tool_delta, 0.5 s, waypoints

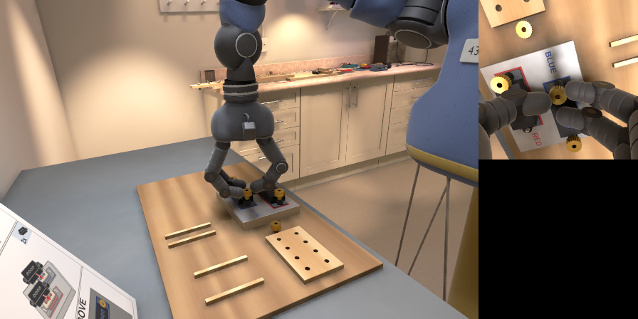R -3 265 514, 0 100 0, -100 0 -7, 8, tips 0 -19 159, 15 16 160, -15 9 159. Camera 319, -2 36 93, 100 6 0

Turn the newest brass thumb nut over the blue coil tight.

R502495500499500602492t500512495i500489496m500493497
